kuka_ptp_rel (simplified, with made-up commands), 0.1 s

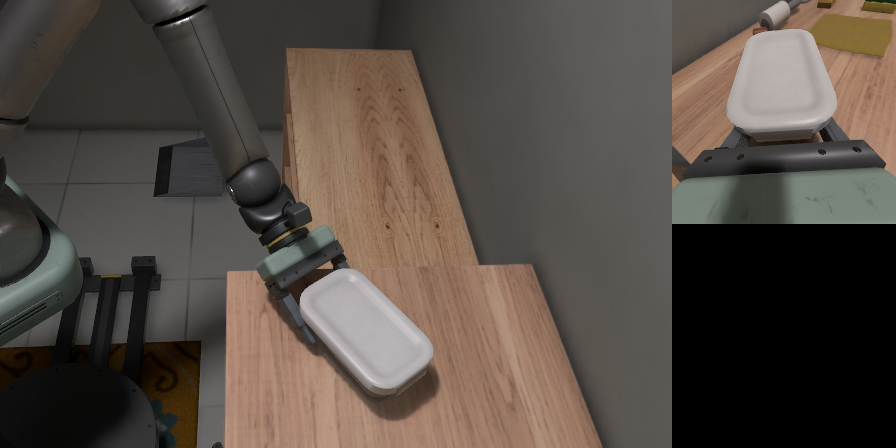R joints 13 35 -35 128 -115 32 -12, 310 -459 898, -8 -86 -50, -100 9 -1, 83. Torso joints 470. Base. Camera -122 -788 1662, 54 43 -73, 69 -72 8

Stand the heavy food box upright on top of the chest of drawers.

PTP_REL {A1 0.06, A2 0.06, A3 0.05, A4 0.00, A5 -0.09, A6 0.02, A7 0.12}
GRIP(72.9)
